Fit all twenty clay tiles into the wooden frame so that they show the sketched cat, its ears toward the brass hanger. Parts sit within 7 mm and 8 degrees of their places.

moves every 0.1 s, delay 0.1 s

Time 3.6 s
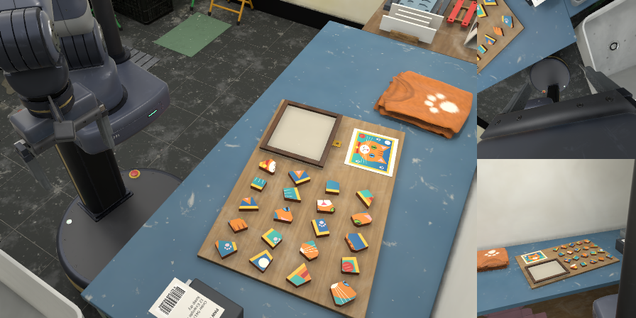C548 R433626363499600501434500425110e411541439

hold
B505499500
B517497500
B529495500
B531495500
B522497500
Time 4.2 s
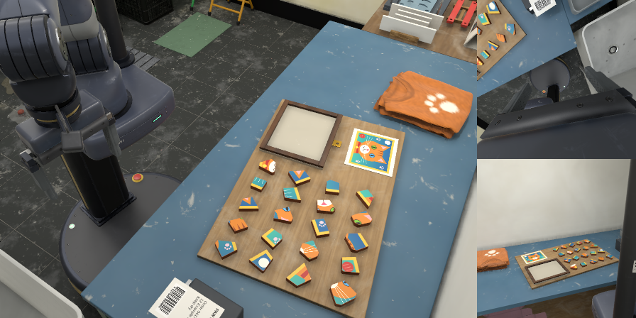C548 R437626358499600500434500425110e415541434

hold
hold
hold
hold
hold
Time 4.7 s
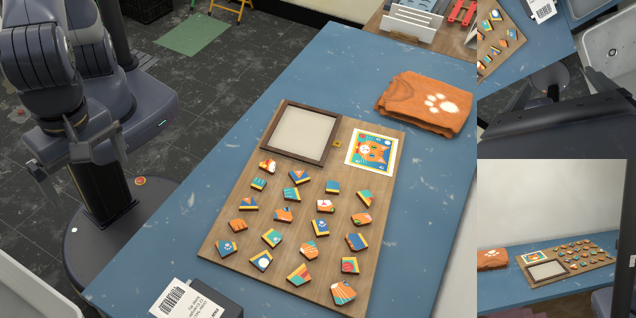C548 R441626353499600501434500425110e419541430

hold
hold
R508500500500502500500
R518500499499504499500
R530501498499506498500
R537502498498507498500
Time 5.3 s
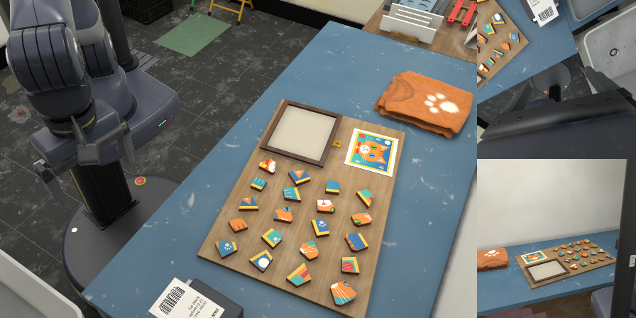C548 R445626353500600500431500427110e420542429

R540504498498508498500
R541505498498508498500
R540507498498508498500
R540509498498508498500
R540510498498508498500
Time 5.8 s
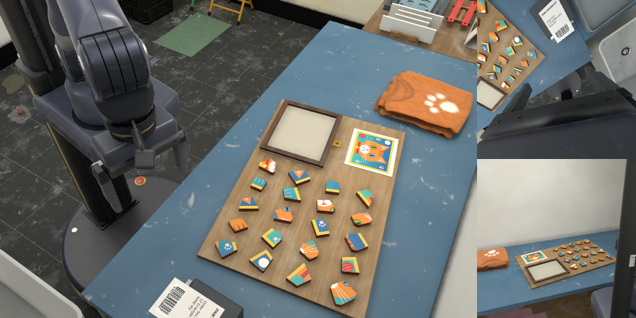C548 R467629352502600496421499438110e427544424

R540511497498508498460
R540513498498508498460
R540514498498508498460
R540515498498508498460
R540517498498508498460
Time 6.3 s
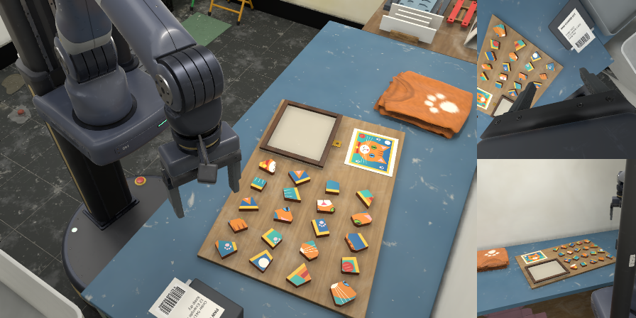C548 R489636350504600492413499451086e438548418

R540519498497508498466
R540521498497508498500
R539522498498508498500
R539523498498508499500
R539524498497508499500
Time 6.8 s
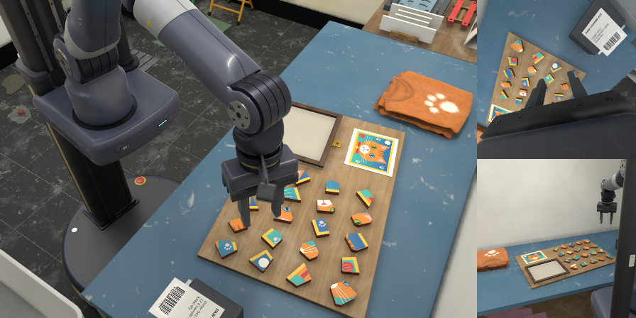C548 R511647349505599487406500465043e453557412

R539526498497508498500
R540528498497508498500
R539529498497508499500
R539530498498508499500
R540532498498508499500
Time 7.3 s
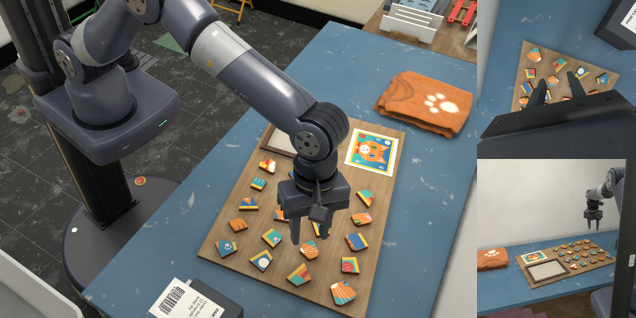C548 R534662348503598481402500481043e469573407

R539534498497508499500
R538534499497507499500
R530528498497506499500
R522521498498504499500
R511510499499502499500
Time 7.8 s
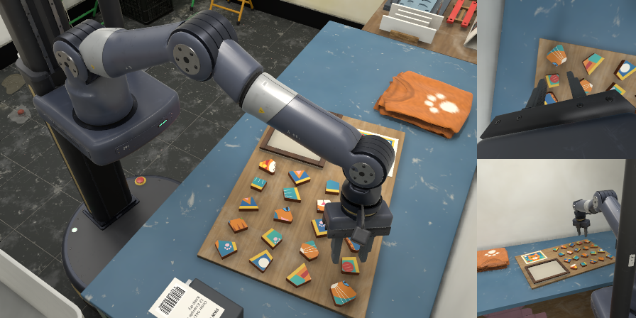C548 R553678347501597477400500494043e485598404

hold
hold
R499499500500500500500
hold
hold
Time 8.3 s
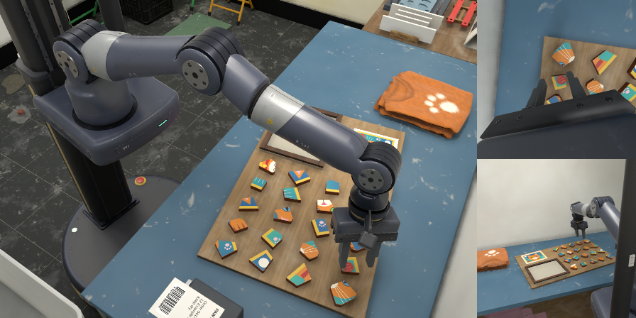C548 R557682346501597476400500497043e487604404

hold
hold
R498498500
R497498500
hold
hold
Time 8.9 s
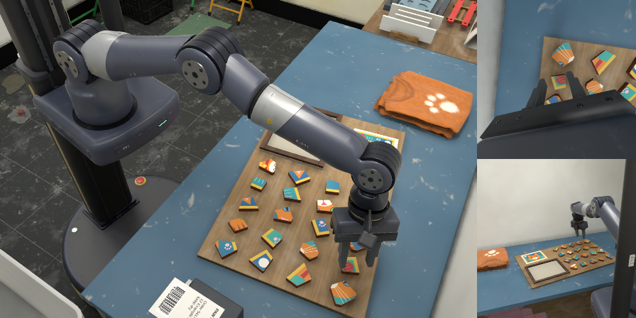C548 R557682346501597476400500497043e487604404

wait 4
R499502500
R499507500
R499516500
R499522501
R499518500
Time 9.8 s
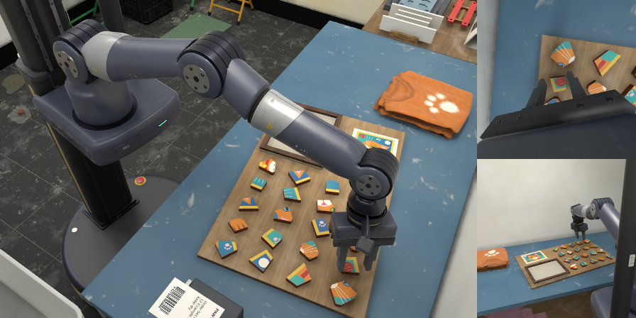C548 R557688346501597476400500497043e488605404

R499511500
R499505500
hold
hold
R499499500500500500488
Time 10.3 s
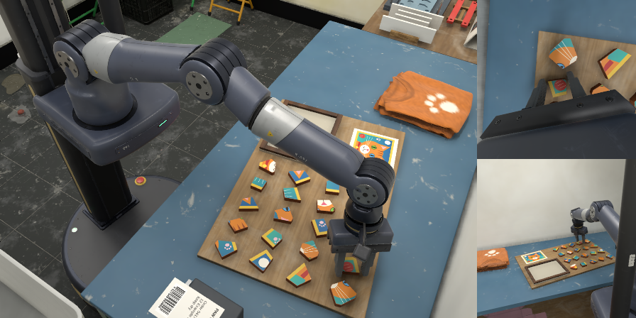C548 R557692346501597476400500497043e489609403

hold
hold
hold
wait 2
R499490500
R498481502
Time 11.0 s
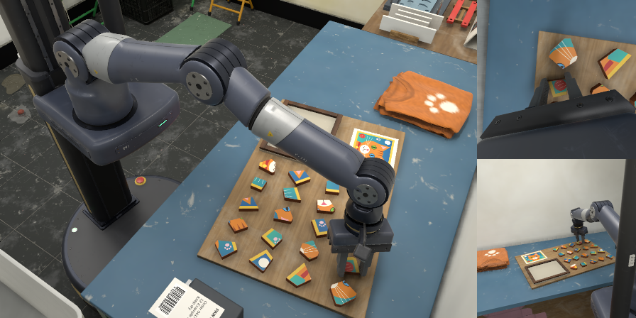C548 R557692346501597476400500497035e489609403

R497477512500497500500
R496481525500494500500
R495488540500490500500
R493495551500486500500
R492498556500485500500
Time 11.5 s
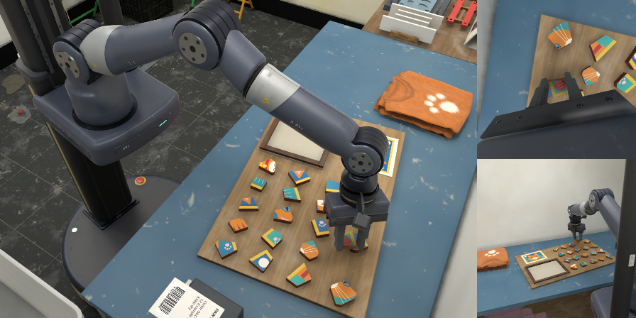C548 R556683360504597476401500485035e486594409

R492499556501486500500
R492499556501485501500
R492499555500485501500
R492499556500485500500
R492499555501486500500
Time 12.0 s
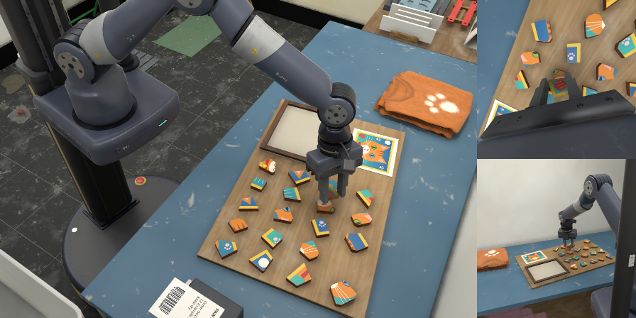C548 R552683390510597477409499458035e483577425

R492499555501486500500
R492499555500485500500
R491499555500485500500
R491499555501485500500
R492499555501485500500
